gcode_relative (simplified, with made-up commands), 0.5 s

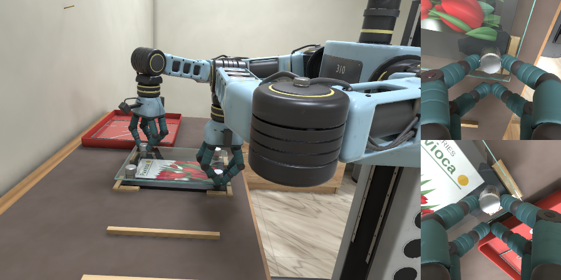R 555 -108 814, 1 0 -100, 81 -59 1, 19, tips 18 -19 131, 19 17 131, -19 8 128, -19 -9 128. L 363 67 813, 0 0 -100, -99 -15 0, 19, tips 19 17 131, 19 -18 131, -19 -7 128, -19 7 128. Base. Camera 410 653 1118, -3 -94 -35, -100 1 7

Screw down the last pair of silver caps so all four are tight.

T1 G91 G1 X-4.6 Y18.0 Z0.3 A0.3 B0.1 C-59.1 S3.3
T1 M100 (thumb) -0.1 5.5 -1.6
T1 M100 (index) 0.0 -7.0 -2.1
T1 M100 (middle) 0.0 -9.8 -3.5
T1 M100 (ring) 0.0 8.9 -3.4
T2 G91 G1 X15.9 Y-8.7 Z-0.6 A0.0 B0.6 C-58.8 S4.6
T2 M100 (thumb) -0.7 3.5 1.4
T2 M100 (index) 0.0 -5.3 1.2
T2 M100 (middle) 0.0 -4.4 0.8
T2 M100 (ring) 0.0 5.1 1.7
